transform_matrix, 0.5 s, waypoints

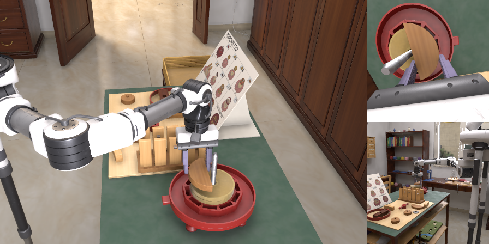R 774 -71 140, 3 -18 -98, -99 -11 -1, 52. Base. Camera 679 -900 858, 5 83 -56, 100 -5 2
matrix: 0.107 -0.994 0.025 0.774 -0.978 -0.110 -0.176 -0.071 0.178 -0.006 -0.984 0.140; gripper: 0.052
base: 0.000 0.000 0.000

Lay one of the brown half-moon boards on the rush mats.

matrix: 0.090 -0.996 0.025 0.780 -0.980 -0.093 -0.177 -0.071 0.179 -0.008 -0.984 0.126; gripper: 0.042
